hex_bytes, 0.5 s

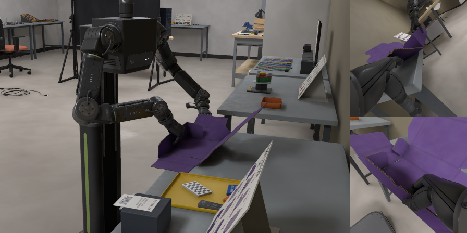R 11 595 1770, -13 87 47, 98 20 -9, 0, tips 13 33 103, 17 44 105, 2 43 105, -11 40 101, -23 42 92. L 153 635 2063, 3 91 -41, -7 41 91, 81, tips 13 31 89, 17 -110 90, 4 -111 90, -11 -111 87, -26 -106 69. Base. Camera 1458, 1 27 96, 100 -2 0

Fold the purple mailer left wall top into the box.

7FF805800800800800FFC8008008008008008008008008008008008008008008007ED4A96669738C799F0007FE7788667FF9178A080090089E8018F989C80D8DF8B9800800800
